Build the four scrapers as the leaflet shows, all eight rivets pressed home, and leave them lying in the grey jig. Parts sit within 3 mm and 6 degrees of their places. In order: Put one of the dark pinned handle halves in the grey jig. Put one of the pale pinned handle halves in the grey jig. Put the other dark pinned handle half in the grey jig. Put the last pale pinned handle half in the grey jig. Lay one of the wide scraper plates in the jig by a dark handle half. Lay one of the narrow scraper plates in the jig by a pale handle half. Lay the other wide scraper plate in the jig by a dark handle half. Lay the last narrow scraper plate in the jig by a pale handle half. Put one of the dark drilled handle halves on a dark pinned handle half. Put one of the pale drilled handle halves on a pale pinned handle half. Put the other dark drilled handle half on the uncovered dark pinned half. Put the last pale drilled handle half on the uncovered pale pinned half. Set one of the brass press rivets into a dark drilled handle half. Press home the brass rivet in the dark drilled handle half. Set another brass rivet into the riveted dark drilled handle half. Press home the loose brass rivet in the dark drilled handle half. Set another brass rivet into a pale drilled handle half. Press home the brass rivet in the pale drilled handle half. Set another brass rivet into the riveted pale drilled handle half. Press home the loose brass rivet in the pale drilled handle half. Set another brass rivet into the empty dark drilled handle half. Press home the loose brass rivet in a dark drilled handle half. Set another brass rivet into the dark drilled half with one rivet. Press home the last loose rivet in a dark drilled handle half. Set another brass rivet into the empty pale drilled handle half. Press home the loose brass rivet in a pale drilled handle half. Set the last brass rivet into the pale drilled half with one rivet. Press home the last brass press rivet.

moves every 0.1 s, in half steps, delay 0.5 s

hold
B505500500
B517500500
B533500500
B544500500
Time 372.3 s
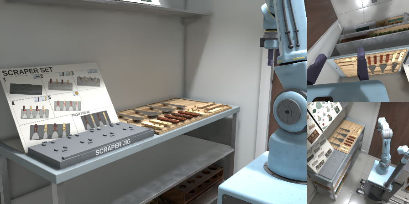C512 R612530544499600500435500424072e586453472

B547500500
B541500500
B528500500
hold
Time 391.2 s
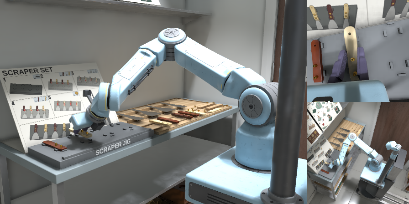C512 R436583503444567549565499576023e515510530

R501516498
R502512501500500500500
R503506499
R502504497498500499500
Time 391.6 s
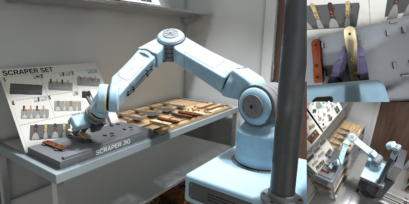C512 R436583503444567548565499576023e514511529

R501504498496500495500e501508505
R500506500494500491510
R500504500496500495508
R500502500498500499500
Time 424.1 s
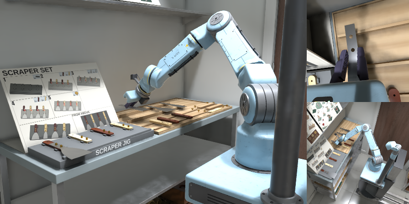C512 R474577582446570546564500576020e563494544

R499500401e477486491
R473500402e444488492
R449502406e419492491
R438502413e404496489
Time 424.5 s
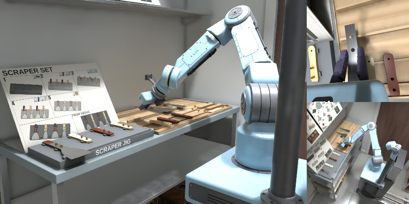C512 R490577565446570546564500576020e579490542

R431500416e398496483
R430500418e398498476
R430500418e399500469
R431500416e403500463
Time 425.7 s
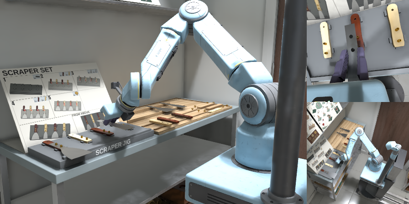C512 R459577508446571546565499576020e534487527

hold
hold
R482506491498498499500
R468512483
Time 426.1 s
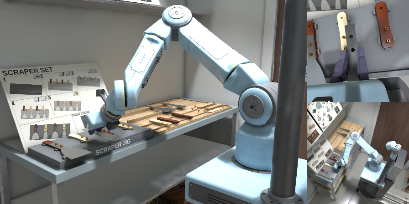C512 R450582497447571546565499576020e518492519

R475512487500498500500
hold
R500502500
R500506500
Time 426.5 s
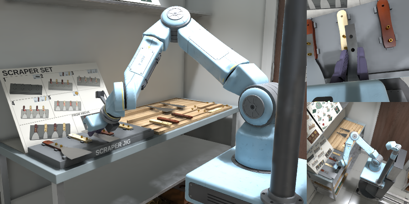C512 R449583497446571546564499577020e517493519

R500506500e498510508
R500506500
hold
hold
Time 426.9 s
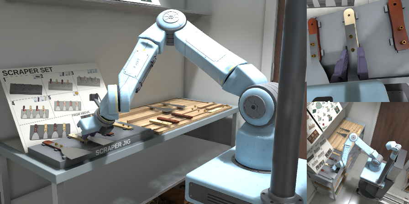C512 R445585495446571545563499577020e513496518

R500502500500500500512
hold
hold
hold
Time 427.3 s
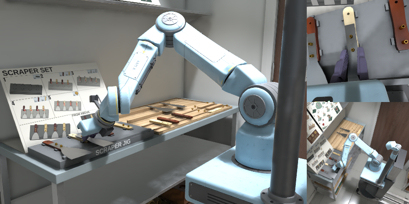C512 R445586495446571545563499577020e513497519

R502496501
R503478507
R507458519
R520458547e555468524
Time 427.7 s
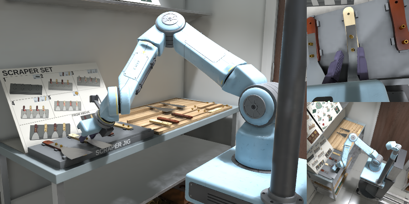C512 R445586495446571545563499577032e513497519

R532470578e574478545
R539486594e578490552
R540496597e577498554
R541500598e577502551
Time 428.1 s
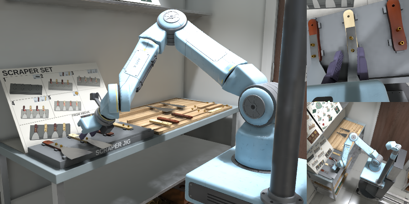C512 R446583496446571545563499577032e514495518

R542500600e579504548
R541500598e577506539
R540500597e575508534
R541500598e575510531
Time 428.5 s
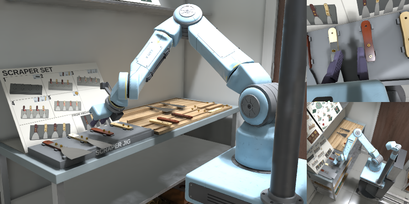C512 R453577512446571545563499577032e529490526

R543500599e572510527
R541500598e568510523
R541500598501502503500
R541502598
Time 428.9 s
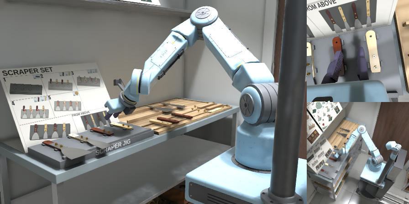C512 R462577534446571545563499577032e546491536

R543500599
R540500597e544508508
R540500597e535508507
R541500598e527506505
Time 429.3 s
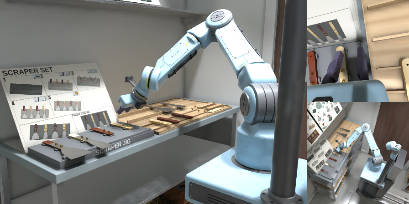C512 R471577555446571545563499577032e561493543

R541500598e518502501
R543502596e503498499
R540502592501500498500e487492494
R530500570
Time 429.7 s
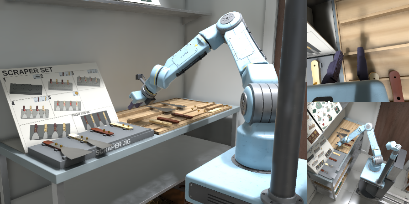C512 R480577577446571545564500577032e573495545

R519500546
R514498539e485498498
R514498539e528528519
R519502537e554548530
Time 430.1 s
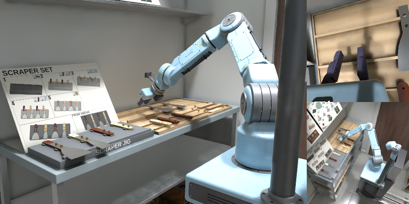C512 R489578598446571545564500577032e576495546

R526504553e560564536
R532506575e560586541
R535516577500502500500e547586535
R528524562e528574527
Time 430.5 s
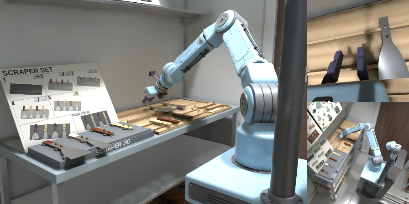C512 R493577609446571546564499577032e571494544

R514518534e512544514
R506510513e501516505
Re500502500
hold
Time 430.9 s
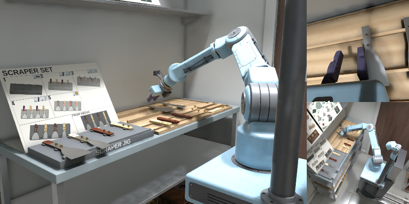C512 R499578623446571546564500577032e584508552

hold
R498510499
R498528499
R498536499499500502500
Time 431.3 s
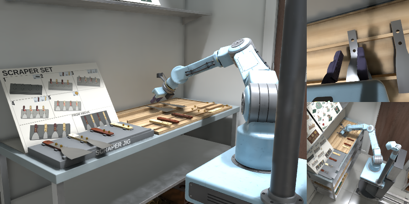C512 R502581629446571546565499576032e588519556

R501532498
R501518498
hold
hold
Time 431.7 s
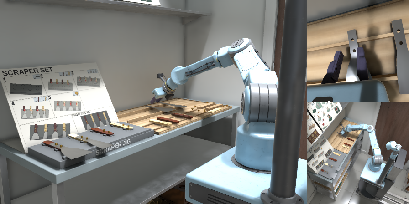C512 R502583629446571546565499576032e587519556

R500500500498498499468
hold
R500500500500500500500
hold
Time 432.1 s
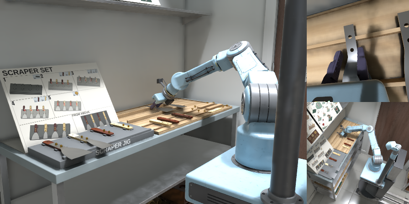C512 R502589629446570546565500576032e587522557

hold
hold
hold
R499482497
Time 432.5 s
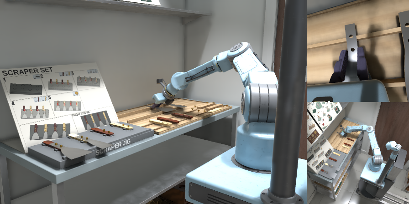C512 R502589629446571545564500577021e587523557

R497458489
R488446465
R478450435
R476468432
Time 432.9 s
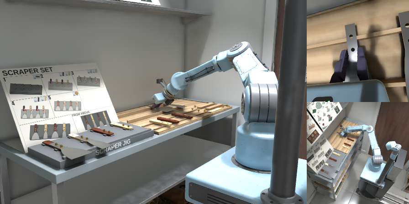C512 R502589629446571545564500577020e587523557

R480486444
R486500457
R486500457e455448470
R485500451e476466481
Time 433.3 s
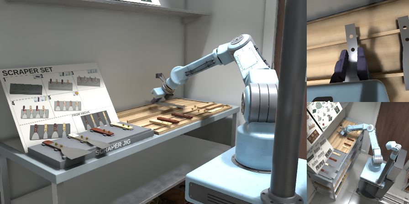C512 R500580623446571545564500577020e587515555

R480502436e515496498
R478502421e530508504
R469498409
R466496402
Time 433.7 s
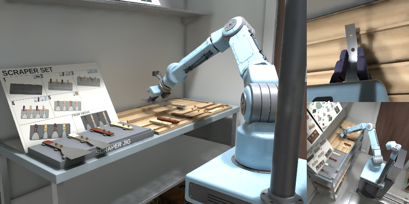C512 R496577611446571545564500577020e579499548

R467500403
R468500401
R467500400e477498500
R468500401e469496497
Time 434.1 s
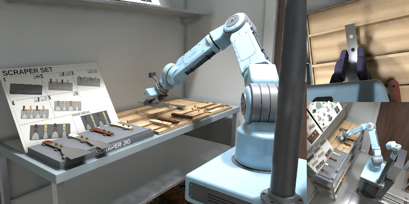C512 R492578596446571545564500577020e580496546

R467500400e456492495
R467500400e448488490
R468500399e440488487
R468500401501500498500e435488484
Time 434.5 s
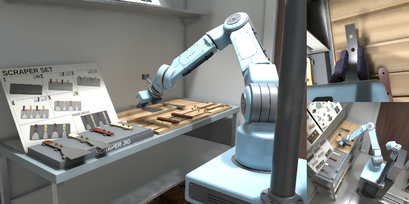C512 R484577574446571546564500577020e579496546

R468498401e429486478
R467500400e425486473
R469506404e421492473
R471512412e421500473
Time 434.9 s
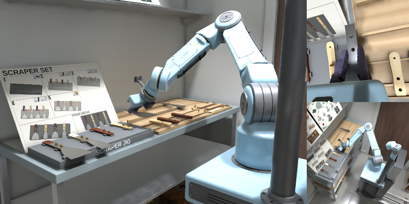C512 R477578552446571546564500577020e571494544

R476520427e427508477
R483528443e439516484
R490520466e462516493
R496508488
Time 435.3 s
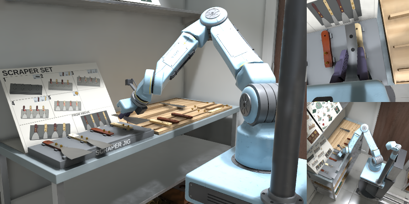C512 R470578530446571546564499577020e555491540

hold
hold
R482506491498498499500
R466510482498496499500
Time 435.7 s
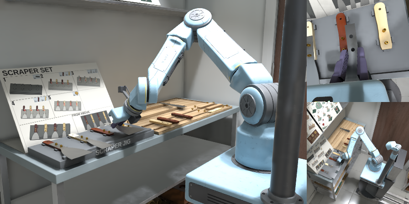C512 R466582516446571546564499577020e539493535

R473510486
R493506496
R502506501
hold
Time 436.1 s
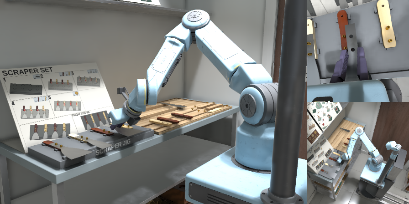C512 R465583515446571546564499577020e538494535

R500504500
R501506498
hold
R500500500
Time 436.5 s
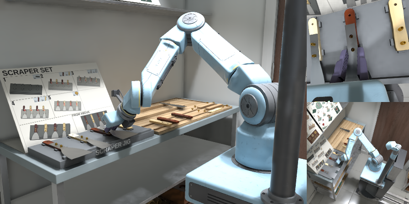C512 R461585513446571545563499578020e533496534

hold
hold
R500500500500500500511
hold
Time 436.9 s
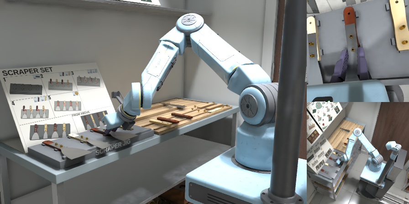C512 R461586513446571545563499578020e532497534

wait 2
R502488504
R505466510e528474496
R515456533e552468503
R528466566e575476519
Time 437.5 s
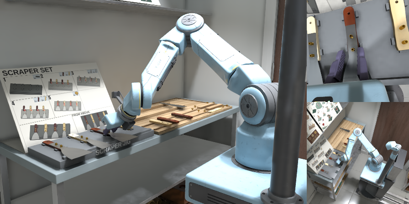C512 R461586513446571545563499578032e532497534

R537480590e588490532
R541492598e591504534
R541498598e586510531
R542500600e582512526
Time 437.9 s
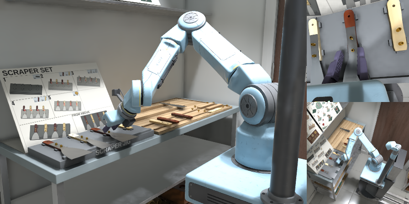C512 R462582514446571545563499578032e535495534

R543500599502502501500e578512522
R543500599e572512516
R542500600e565510512
R543500599e560510508
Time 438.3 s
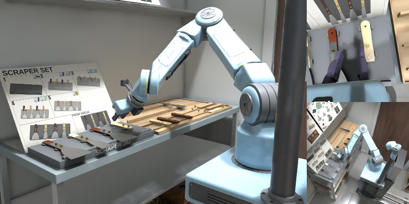C512 R469578531446571544563499578032e553492540

R541500598
R543500599
R543500599
R541502598
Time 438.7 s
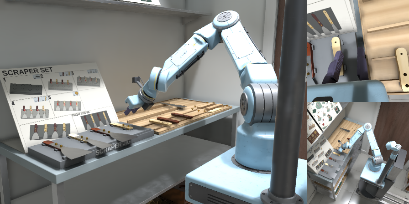C512 R478577553446571545563499577032e570494544

R542502600e516504500
R541502598e503498499
R537500581
R523498554
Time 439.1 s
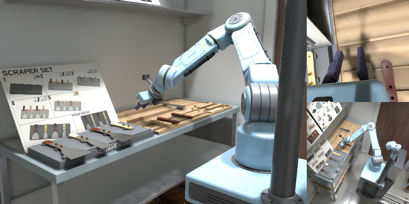C512 R487577575446571545563499577032e582496545

R515500537
R514502532
R514500532
R514500532
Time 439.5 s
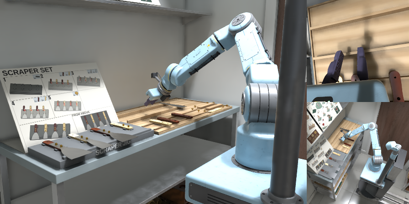C512 R497578596446571545564499577032e584496545

R516500543
R525500562e438502495
R532498578e459522510
R542502589e469538521
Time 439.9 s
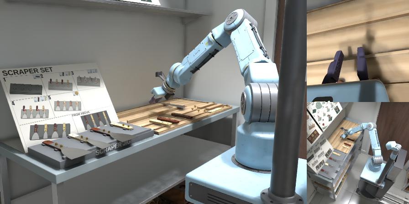C512 R501578606446571545564499577032e579492543

R542502593
R542504598
R540506592
R533514576
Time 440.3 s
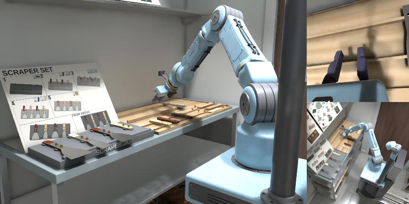C512 R505577616445570545564500577032e565489540

R524522557
R512518531
R504506509
hold
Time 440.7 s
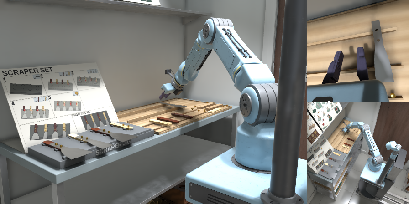C512 R514578637446571545564500577032e559500546

hold
R502518501500502500500
R502534501
R502536501
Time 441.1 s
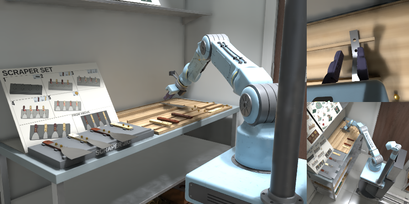C512 R519581650446571545564500577032e559513553

R501528498
R501516498
hold
hold
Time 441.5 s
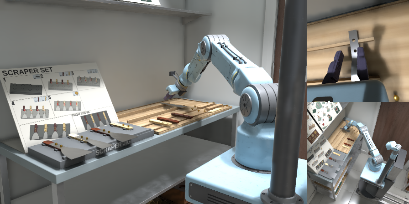C512 R519582650446571546564500577032e559514553

R500500500500502500468
hold
hold
hold
